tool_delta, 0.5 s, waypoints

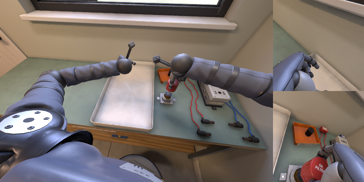R 202 414 389, 0 100 0, 56 0 83, 50, tips 15 13 124, 24 78 125, 7 78 126, -10 43 56, -22 42 51. L -44 407 580, 47 62 63, 80 0 -60, 40, tips 15 -9 125, 15 -84 125, 6 -44 74, -10 -40 66, -21 -40 59. Base. Head 26 51. Camera 577, 0 78 63, 100 0 0

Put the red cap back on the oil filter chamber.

R500502541500500500485t503534492i499483497m500482495r500500500l500500500 L500500500500500500499i499499500m500500500r500500499l500500500 B500500500
